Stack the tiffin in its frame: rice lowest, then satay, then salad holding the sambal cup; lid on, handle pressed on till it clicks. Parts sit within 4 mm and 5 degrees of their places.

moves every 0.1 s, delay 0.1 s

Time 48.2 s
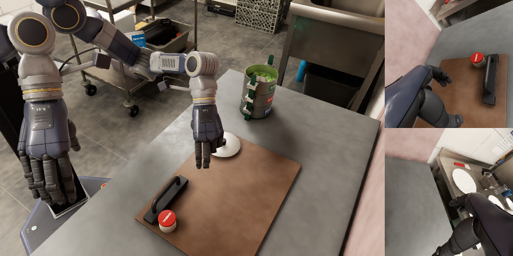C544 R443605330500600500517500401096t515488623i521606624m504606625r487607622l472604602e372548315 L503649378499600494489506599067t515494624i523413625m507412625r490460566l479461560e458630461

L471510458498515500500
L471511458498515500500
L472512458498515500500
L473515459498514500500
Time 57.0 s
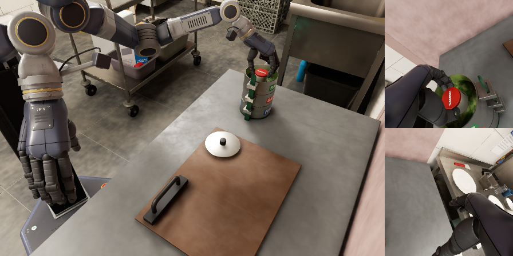C544 R443605330500600500517500401096t515488623i521606624m504606625r487607622l472604602e372548315 L559642465510599495406511531039t515481624i524428626m507427625r490457556l478458551e457619481

L498504500
L498504500
L498504501
L499504501
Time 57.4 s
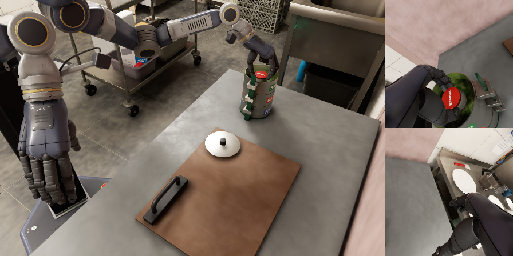C544 R443605330500600500517500401096t515488623i521606624m504606625r487607622l472604602e372548315 L558644465510599495406511532039t516481624i524428626m506427625r490457556l478458551e456620481

L499502500
hold
L498500500
Lt501479495m500508498
hold
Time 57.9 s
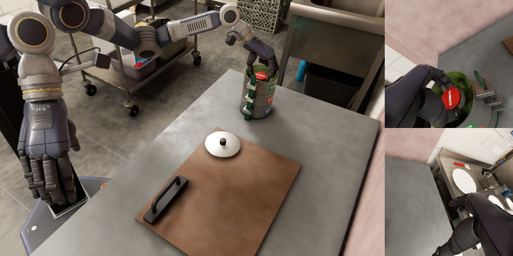C544 R443605330500600500517500401096t515488623i521606624m504606625r487607622l472604602e372548315 L558645465510599495406511531039t516481624i524428626m506427625r490457556l478458551e456620480

Lt500489498i499506499m500504499
Lt501500500i500501500m500501500
Lt500502500i500499500m500499500
Lt500503500i500497500m500497500
Lt500503500i500496500m500496500
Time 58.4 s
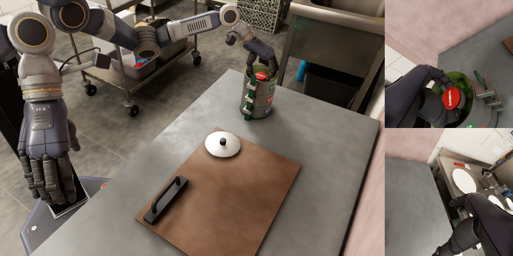C544 R443605330500600500517500401096t515488623i521606624m504606625r487607622l472604602e372548315 L558645465510599495406511531042t516483624i524426626m506426625r490457556l478458551e456620480

Lt500507500i500491500m500492500r500501502l500501501
Lt500505500m500494500r501503503l501503503
Lt500503500i500495500m500496500r500502506l501502505
Lr500501504
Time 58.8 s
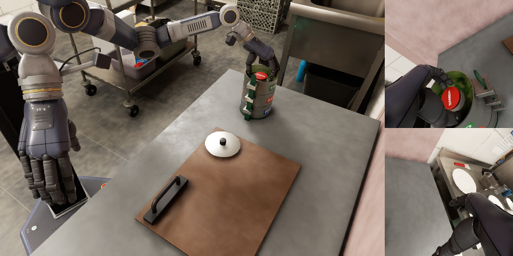C544 R443605330500600500517500401096t515488623i521606624m504606625r487607622l472604602e372548315 L558646465510599495406511532056t515489624i524418626m506419625r490459558l478461553e456621480

Ll500500502
L499494500r500500502l500500502
L499488500
L499481500r500500502
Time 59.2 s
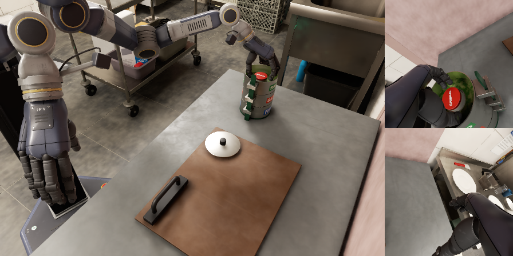C544 R443605330500600500517500401096t515488623i521606624m504606625r487607622l472604602e372548315 L558644465510599495406511531057t515489624i524417626m506418625r490459562l478461556e456620480

L498475500r500500502l500500502
L498475500r500500502
L498481500r500500502e505489505
L499488500r500500502l501500501
